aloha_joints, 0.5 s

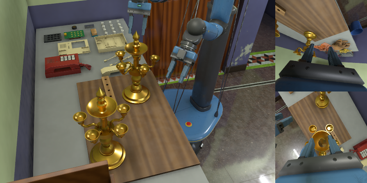R joints -43 41 87 2 -104 164, 539 219 390, 28 31 -91, 85 -52 8, 46. L joints 30 -5 125 0 -79 0, 467 440 269, 57 33 -75, -50 87 0, 48. Torso joints 793. Base. Camera 978 1152 955, -32 -68 -66, -90 43 0
[0.526, -0.086, 2.176, 0.003, -1.371, 0.000, 0.51, -0.744, 0.718, 1.515, 0.040, -1.809, 2.862, 0.49, 0.793, 0.000, 0.000, 0.000]

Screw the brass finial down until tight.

[0.525, -0.086, 2.176, 0.002, -1.370, 0.001, 0.51, -0.739, 0.338, 2.212, 0.015, -1.725, 2.857, 0.49, 0.793, 0.000, 0.000, 0.000]
